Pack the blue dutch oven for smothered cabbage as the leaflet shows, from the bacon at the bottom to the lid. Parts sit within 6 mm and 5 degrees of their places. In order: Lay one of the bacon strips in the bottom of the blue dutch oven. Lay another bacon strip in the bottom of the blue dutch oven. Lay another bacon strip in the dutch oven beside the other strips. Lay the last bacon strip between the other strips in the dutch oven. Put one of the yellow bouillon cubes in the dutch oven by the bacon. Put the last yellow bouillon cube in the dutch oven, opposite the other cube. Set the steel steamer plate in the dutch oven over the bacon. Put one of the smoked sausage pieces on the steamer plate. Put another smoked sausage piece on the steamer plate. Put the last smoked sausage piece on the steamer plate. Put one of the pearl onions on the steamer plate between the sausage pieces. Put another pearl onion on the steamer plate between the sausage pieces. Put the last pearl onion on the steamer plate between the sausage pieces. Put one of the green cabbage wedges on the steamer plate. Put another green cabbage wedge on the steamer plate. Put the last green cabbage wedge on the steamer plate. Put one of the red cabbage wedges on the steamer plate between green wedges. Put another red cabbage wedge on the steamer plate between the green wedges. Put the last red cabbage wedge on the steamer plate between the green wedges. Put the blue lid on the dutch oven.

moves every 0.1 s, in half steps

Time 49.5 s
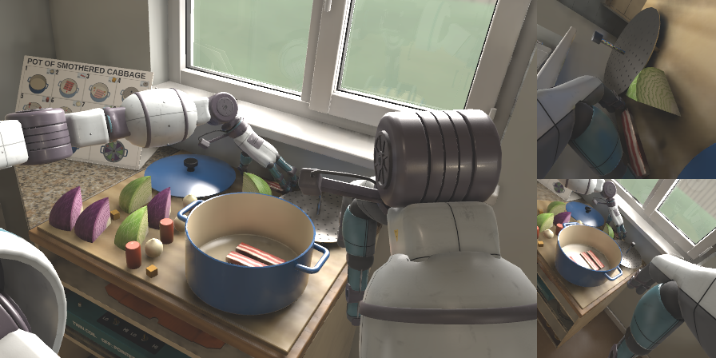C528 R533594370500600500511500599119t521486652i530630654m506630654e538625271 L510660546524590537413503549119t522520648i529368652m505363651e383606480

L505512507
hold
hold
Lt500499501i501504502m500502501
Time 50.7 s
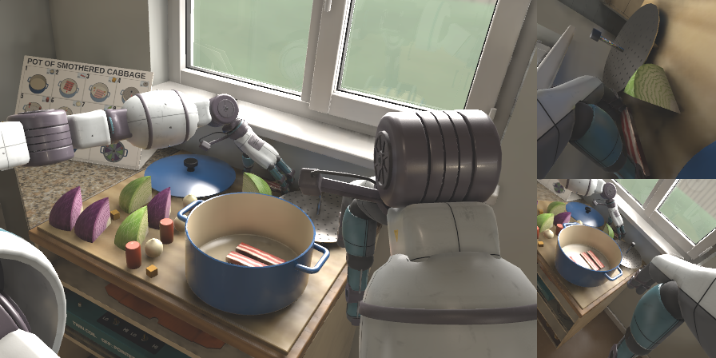C528 R533594370500600500511500599119t521486652i530630654m506630654e538625271 L511660546524590537413503549113t521513652i530377654m505382655e385607479

Lt500487503i500512501m500498500
Lt500488503
hold
hold
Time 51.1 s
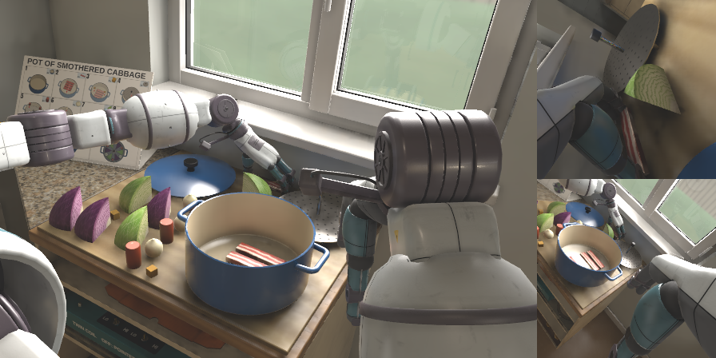C528 R533594370500600500511500599119t521486652i530630654m506630654e538625271 L511660546524590537413503549110t521510653i530378654m505382654e385607479

L500484500
L501464497
L499430488
L497408475e468454517
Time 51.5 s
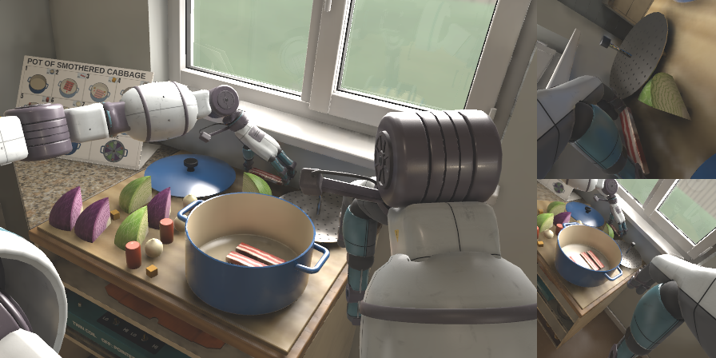C528 R533594370500600500511500599119t521486652i530630654m506630654e538625271 L511651545524590537413503549109t521510653i530378654m505382655e383604480

L494396453
L490400432500498500500
L488418409
L486434395e438466519
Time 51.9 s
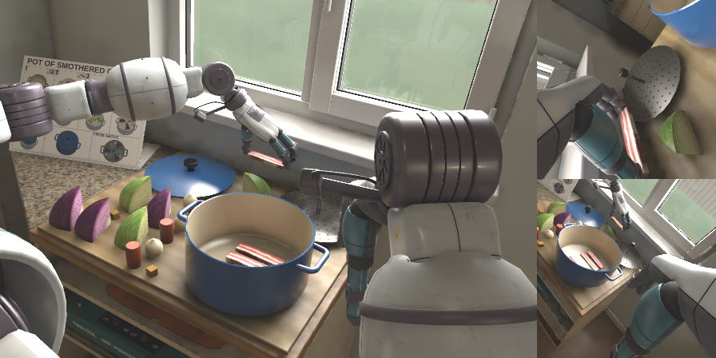C528 R533594370500600500511500599119t521486652i530630654m506630654e538625272 L509632530524589539412502548109t521509653i530378654m505382655e372595485

L487448385498500501500
L486456381498498501500
L486464378t501492502i499510502e460476508
L486470378e463476506
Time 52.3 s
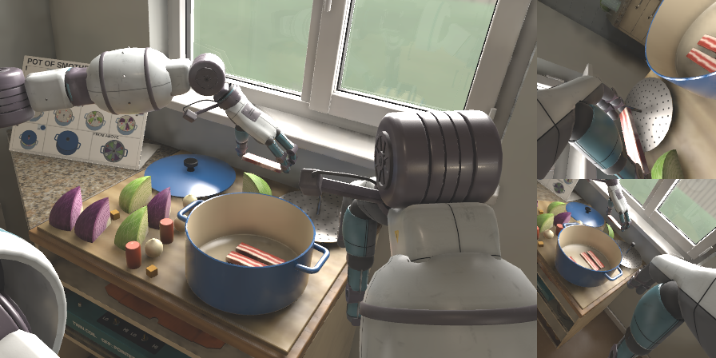C528 R533594370500600500511500599119t521486652i530630654m506630654e538625271 L506624506523589539412502547109t521510653i530378654m505382655e362589487

L485478377497500499500e476482504
L486486374498498501500e482484502
L485498372e487488502
L486502374e496492501
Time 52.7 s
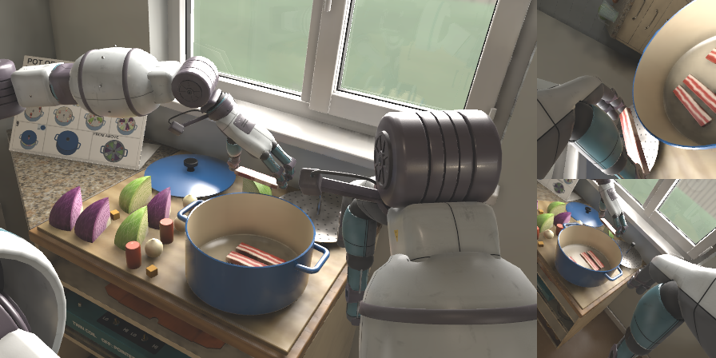C528 R533594370500600500511500599119t521486652i530630654m506630654e538625271 L503621480523589539411502546109t521510653i530379654m505382655e357586488

L484508375e504498499
L486514374498498501500e513500498
L485516377e516502499
L487514383e520504498
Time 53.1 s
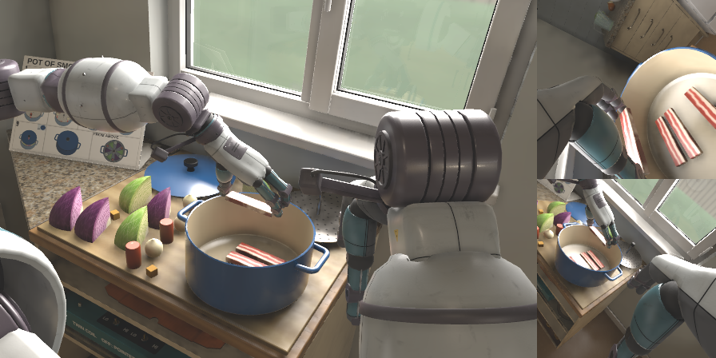C528 R533594370500600500511500599119t521486652i530630654m506630654e538625271 L500624455522589539411502545109t521510653i530379654m505382655e359585488

L489512403e522506497
L493510430e524504496
L495506465500498500500e509502499
hold
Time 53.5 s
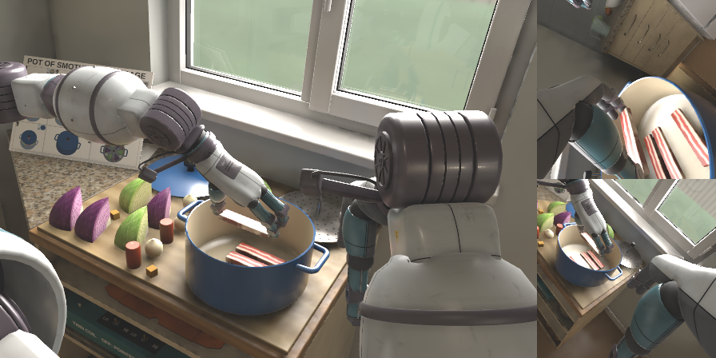C528 R533594370500600500511500599119t521486652i530630654m506630654e538625271 L498625443522589539410502544109t521510653i530379654m505382655e363586487

L500498500
L500500500498502501500
hold
hold
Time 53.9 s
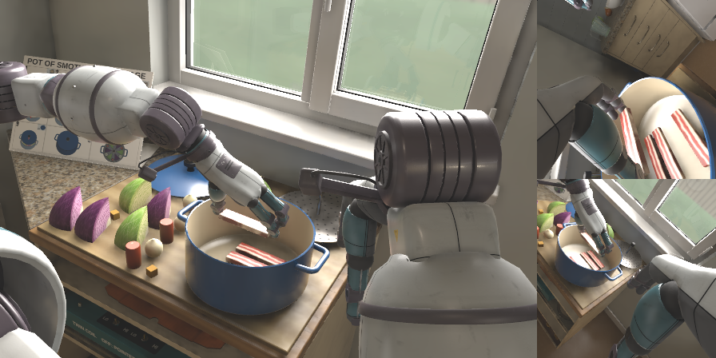C528 R533594370500600500511500599119t521486652i530630654m506630654e538625271 L498625443522589539411502545109t521510653i530379654m505382655e363586487

hold
L503520501499500498500
L504542499
L504560499
L503560501
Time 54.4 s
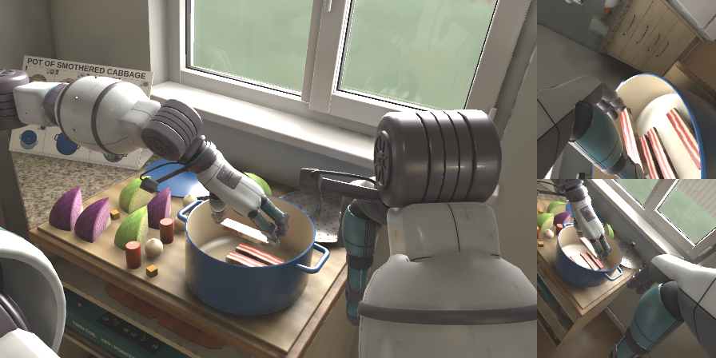C528 R533594370500600500511500599119t521486652i530630654m506630654e538625271 L499632443523590538411503545109t521510653i529379654m505382655e363591487

L500564500e496536498
L500564500e494534499
L499564498e493540497
L500562500e495540496
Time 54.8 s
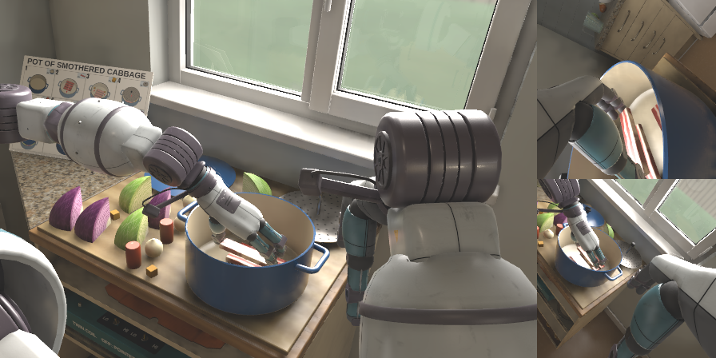C528 R533594370500600500511500599119t521486652i530630654m506630654e538625271 L499645442523590538411503545109t521510653i529379654m505382655e363599486

L500562500e497536495
L500560500
L500546500
L500532500t500494501i500508501
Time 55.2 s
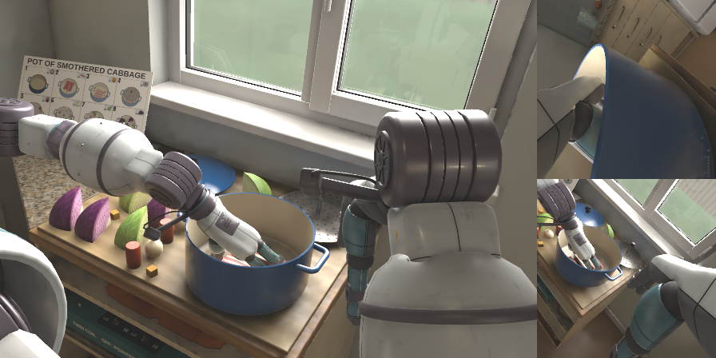C528 R533594370500600500511500599119t521486652i530630654m506630654e538625271 L499657442522590538411503545109t521510653i529379654m505382655e362606485

L500514500t500498500i500503500
Lt501500500i500499500
Lt500500501m500499500
Lt501500500i500499500m500498500
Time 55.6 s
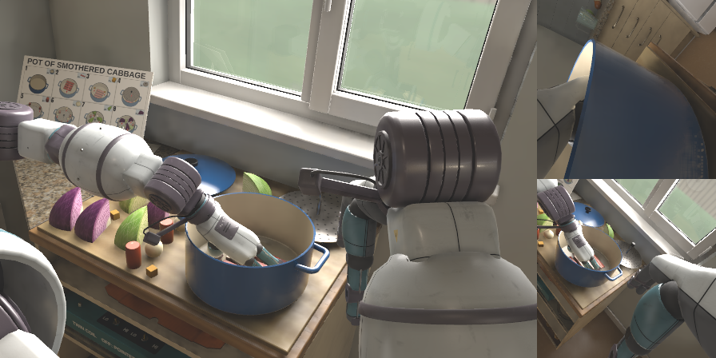C528 R533594370500600500511500599119t521486652i530630654m506630654e538625271 L499658442523589538411504545112t521512652i529377654m505382655e362607485

hold
Lt501502499i501498500m500496500
Lt500507497i501496501m500491500
Lt500511495i501489498m500487499
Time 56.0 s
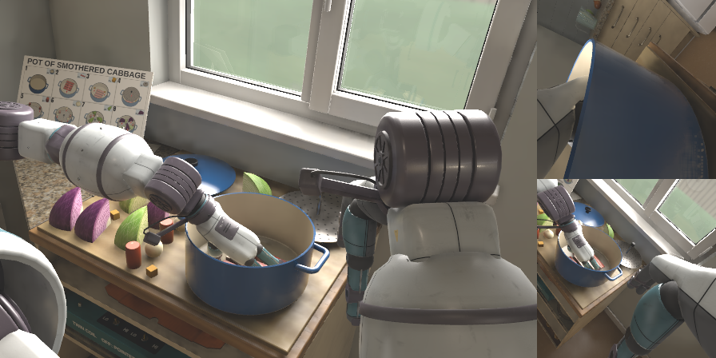C528 R533594370500600500511500599119t521486652i530630654m506630654e538625271 L499659442523589538411504545117t521513652i529375654m505378655e362607485

Lt500509495i501490497m500491498
Lt500502499
Lt503497501i500500499
Lt503496503i500503501
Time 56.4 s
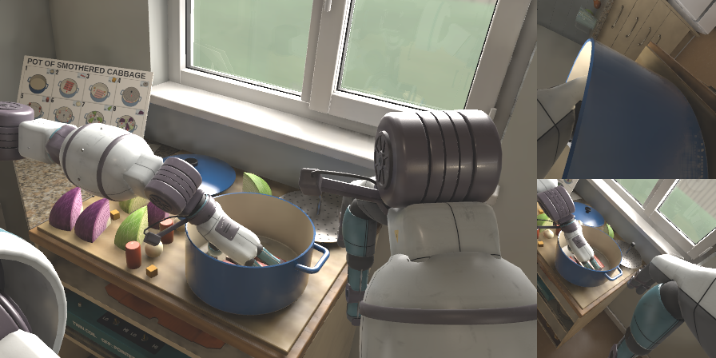C528 R533594370500600500511500599119t521486652i530630654m506630654e538625271 L499659442523589538411503545119t522521648i530365651m505367653e362607485

Lt501497502
Lt498497501
hold
hold
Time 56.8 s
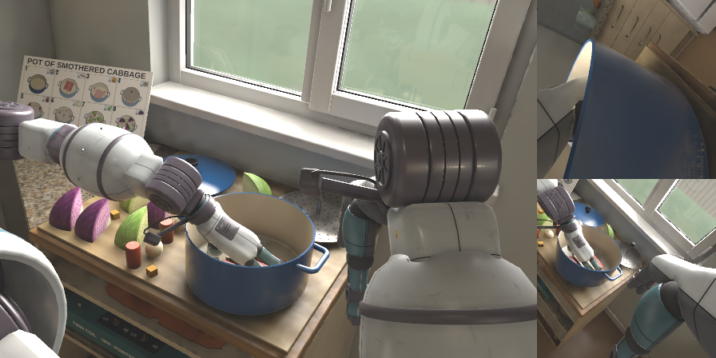C528 R533594370500600500511500599119t521486652i530630654m506630654e538625271 L499659442523589538411503545119t522517650i530367652m505367653e362607485

L500482500
L500462500
L500450500
L499456498
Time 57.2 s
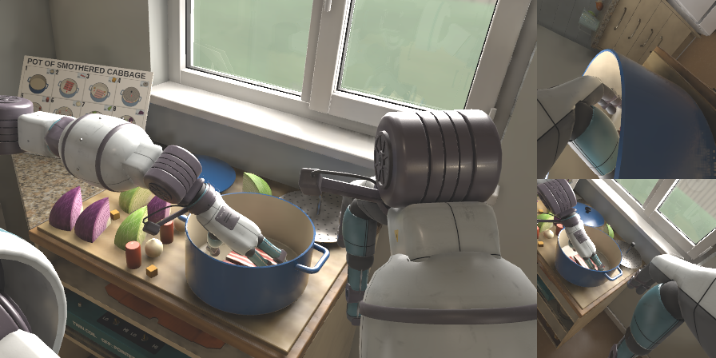C528 R533594370500600500511500599119t521486652i530630654m506630654e538625271 L499651442523589539411503545119t522517650i530367652m505367653e362604486

L500472500
hold
hold
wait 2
Li499500500m500501500
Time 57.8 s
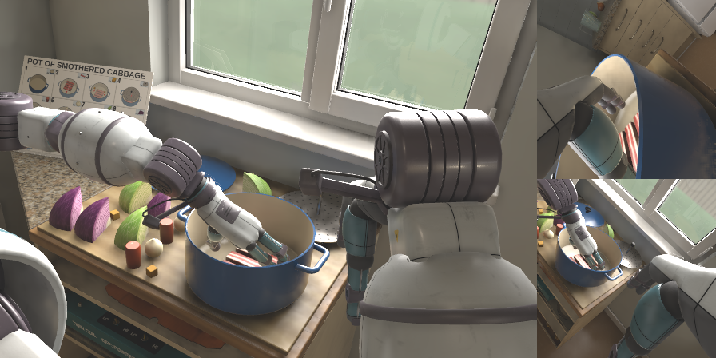C528 R533594370500600500511500599119t521486652i530630654m506630654e538625271 L499649442523589538411503545119t522517650i530367652m505367653e362602486

Lt500499501i497501500m500518500
Lt500498501i495502500m501557484
Lt500497502i493503501m502571456
Lm503552448
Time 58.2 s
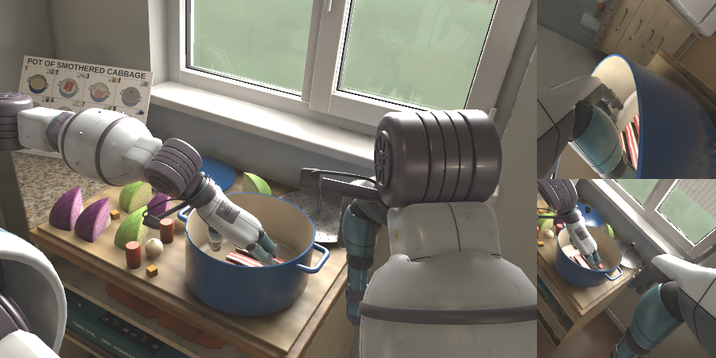C528 R533594370500600500511500599119t521486652i530630654m506630654e538625271 L499649442523589538411503545092t521515651i523369652m507436622e362602486

hold
hold
Lm500501492
Lm500500494
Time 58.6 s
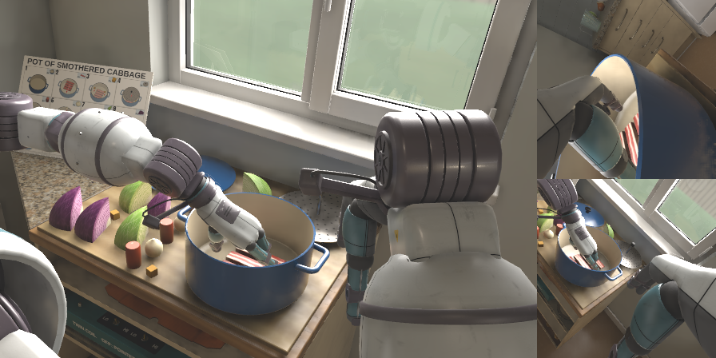C528 R533594370500600500511500599119t521486652i530630654m506630654e538625271 L499649442523589538411503545085t522514652i522371653m508446596e362602486

hold
hold
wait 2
L500474500t500494502i500508502e498478504
L498444501t500490502i500511502e499460506
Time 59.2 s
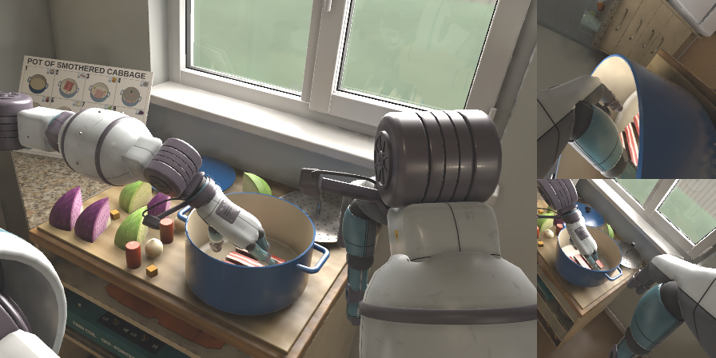C528 R533594370500600500511500599119t521486652i530630654m506630654e538625271 L499648442523590538411503545083t522513652i522373653m508446593e362601486

L493408505498502501500t499488501i499513501e496438508
L481394508t499489500i499511500e482432510
L454392525497504502500t500491500i500510500e452432511
L425412542493506505500t500491500i500510500e418448511
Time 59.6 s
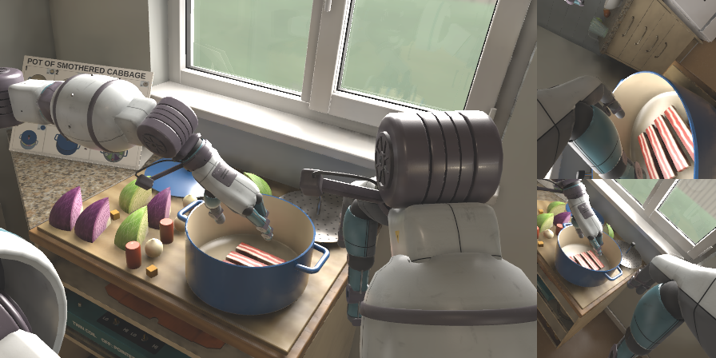C528 R534594370500600500511500599119t521486652i530630654m506630654e538625271 L495628444523590537411503546060t521498654i521389655m508446593e358588488

L400448556492508506500t500490500i500510500e385472509
L388478563490508507500t500491500i500510500e373492503
L385504565488510508500t500491500i500510500e368508496
L385514565490510510500t500491500i500511500e376514489
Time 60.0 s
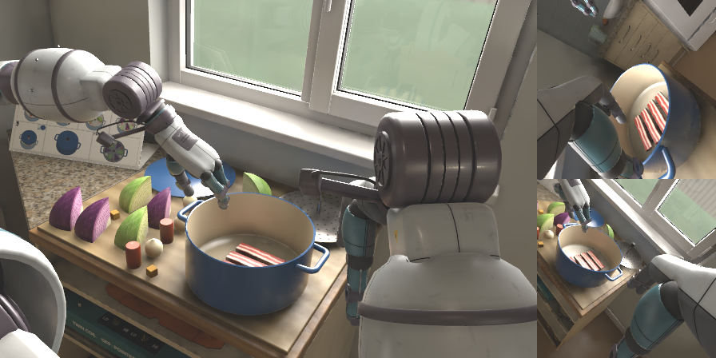C528 R533594370500600500511500599119t521486652i530630654m506630654e538626272 L474621456522593531414503551042t521486654i521402655m508446593e334585489

L385522565491510508500t500491500i501511500e375516481
L385526565491508508500t500491500i501507500e384518476
L385532565490508510500t500490500i501505500e390518471
L386536564490508510500t500495500i500501500e398518468
